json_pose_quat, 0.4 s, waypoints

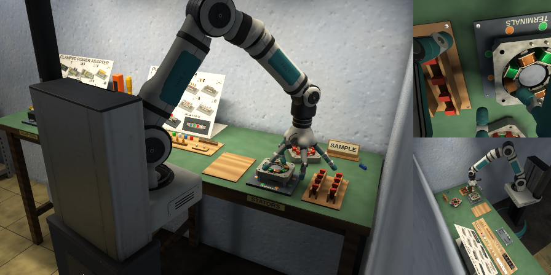R 522 -222 86, 1 1 -100, 77 64 1, 100, tips 0 -64 147, 113 -36 129, 32 45 147, -32 45 147, -113 -36 129. Base. Camera -477 -632 644, 72 57 -40, 62 -78 0
{"arm": {"position": [0.522, -0.222, 0.086], "rotation": [0.002, 0.425, 0.905, 0.004], "gripper": 0.100, "thumb": [0.000, -0.064, 0.147], "index": [0.113, -0.036, 0.129], "middle": [0.032, 0.045, 0.147], "ring": [-0.032, 0.045, 0.147], "little": [-0.113, -0.036, 0.129]}, "base": [0.000, 0.000, 0.000]}

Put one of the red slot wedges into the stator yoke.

{"arm": {"position": [0.523, -0.315, 0.085], "rotation": [0.002, 0.580, 0.815, 0.004], "gripper": 0.068, "thumb": [0.000, -0.049, 0.147], "middle": [0.021, 0.029, 0.147], "ring": [-0.021, 0.029, 0.147]}}
